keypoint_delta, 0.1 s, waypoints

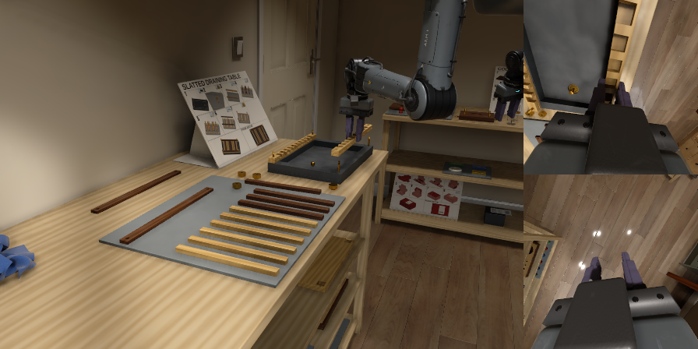R 857 325 1601, 9 94 34, 96 -18 22, 40. L 294 360 1422, -1 100 3, 88 2 -47, 21. Base. Camera 469, 0 32 95, 100 0 0

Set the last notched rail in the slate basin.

R500500500 L509505510483500506520502486 B500500500
